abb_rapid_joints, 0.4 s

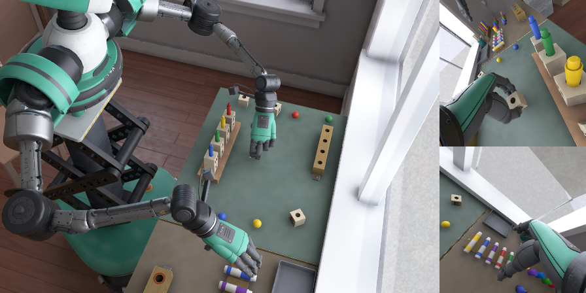R joints 63 63 -47 93 60 -68 24, 602 -358 192, 0 0 -100, 100 0 0, 96, tips 15 -12 123, 21 106 124, 4 106 125, -13 107 122, -28 104 102. L joints 72 36 -76 78 97 -56 -49, 553 81 46, 0 1 -100, -19 98 0, 29, tips 15 -23 124, 23 -68 125, 7 -67 125, -10 -40 60, -21 -39 54. Torso joints 225. Base. Camera 708 -805 1157, -19 60 -78, 95 31 1
T_ROB_R: MoveAbsJ [63.3,62.7,-46.9,92.9,60.4,-67.6,23.9], vmax, fine, tool0;
T_ROB_R: g_MoveTo 96.0;
T_ROB_R: Set_thumb [15.0,-12.0,123.1];
T_ROB_R: Set_index [21.1,105.7,124.2];
T_ROB_R: Set_middle [4.0,106.3,125.3];
T_ROB_R: Set_ring [-12.5,106.7,121.6];
T_ROB_R: Set_little [-28.1,104.4,102.2];
T_ROB_L: MoveAbsJ [71.6,36.5,-76.2,77.5,96.8,-55.9,-49.3], vmax, fine, tool0;
T_ROB_L: g_MoveTo 29.3;
T_ROB_L: Set_thumb [15.5,-23.4,124.3];
T_ROB_L: Set_index [23.2,-67.9,125.0];
T_ROB_L: Set_middle [6.6,-67.4,125.4];
T_ROB_L: Set_ring [-9.6,-40.4,60.1];
T_ROB_L: Set_little [-21.0,-39.2,54.2];
Set_torso [224.8];
Set_base [0.0,0.0,0.0];

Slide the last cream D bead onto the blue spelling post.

T_ROB_R: MoveAbsJ [63.4,62.8,-46.8,93.0,60.4,-67.6,23.9], vmax, fine, tool0;
T_ROB_R: Set_thumb [14.9,-12.0,123.1];
T_ROB_L: MoveAbsJ [80.8,45.0,-80.9,101.8,72.8,-52.6,6.8], vmax, fine, tool0;
T_ROB_L: g_MoveTo 14.3;
T_ROB_L: Set_thumb [16.3,-38.8,120.5];
T_ROB_L: Set_index [22.4,-61.2,123.3];
T_ROB_L: Set_middle [6.2,-58.6,122.6];
T_ROB_L: Set_ring [-9.6,-41.4,57.1];
T_ROB_L: Set_little [-21.0,-40.2,52.2];
Set_torso [224.0];
